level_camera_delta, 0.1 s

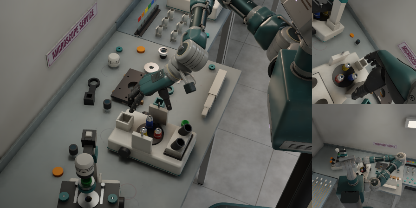R 33 1028 932, -3 100 0, -99 -3 -11, 96, tips 15 -11 123, 21 106 124, 4 101 126, -12 98 124, -29 92 108. Base. Camera 1186, 4 73 68, 100 -5 0

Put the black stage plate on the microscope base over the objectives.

Rt500499500i500501500m500503500r500507498l501504498 B500500500
